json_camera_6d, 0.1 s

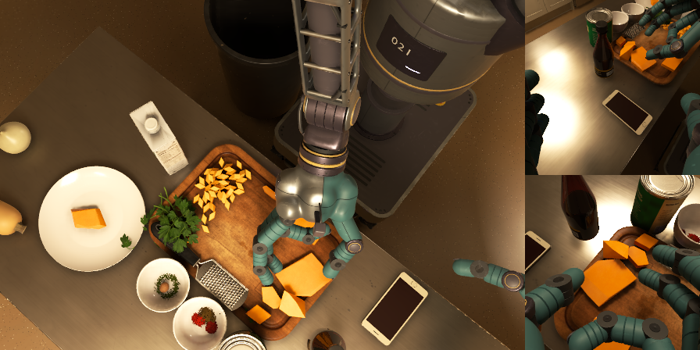R 81 179 991, -10 85 52, -99 -10 -2, 80, tips 0 -57 232, 37 69 235, 0 51 234, -37 -35 156. L 370 281 854, -84 14 53, -1 -97 24, 202, tips 0 120 232, 37 -117 234, 0 -117 234, -37 -117 234. Camera 1109, 1 -25 -97
{"right": {"position": [0.081, 0.179, 0.991], "rotation": [-0.037, 0.520, -0.854, -0.995, -0.101, -0.019], "gripper": 0.080, "thumb": [0.000, -0.057, 0.232], "index": [0.037, 0.069, 0.235], "middle": [0.000, 0.051, 0.234], "ring": [-0.037, -0.035, 0.156]}, "left": {"position": [0.370, 0.281, 0.854], "rotation": [-0.550, -0.197, -0.812, -0.009, -0.970, 0.242], "gripper": 0.202, "thumb": [0.000, 0.120, 0.232], "index": [0.037, -0.117, 0.234], "middle": [0.000, -0.117, 0.234], "ring": [-0.037, -0.117, 0.234]}}

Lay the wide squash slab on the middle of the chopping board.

{"right": {"position": [0.081, 0.179, 0.991], "rotation": [-0.037, 0.520, -0.853, -0.995, -0.101, -0.019], "gripper": 0.110, "thumb": [0.000, -0.076, 0.232], "index": [0.037, 0.069, 0.235], "middle": [0.000, 0.062, 0.235], "ring": [-0.037, -0.034, 0.156]}, "left": {"position": [0.369, 0.280, 0.854], "rotation": [-0.550, -0.198, -0.811, -0.009, -0.970, 0.243], "gripper": 0.202, "thumb": [0.000, 0.120, 0.232], "index": [0.037, -0.117, 0.234], "middle": [0.000, -0.117, 0.234], "ring": [-0.037, -0.117, 0.234]}}
